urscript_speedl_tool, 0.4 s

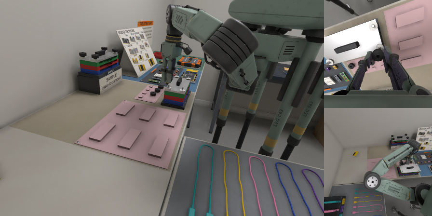R 54 251 783, -1 100 0, -54 -1 -84, 29. Base. Camera 381, 4 46 89, 100 -9 0

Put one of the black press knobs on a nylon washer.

speedl(in_tool([0.111, -0.020, -0.007, 0.00, 0.00, -0.69]), a=5)
rq_move(207)
set_base([0.000, 0.000, 0.000])
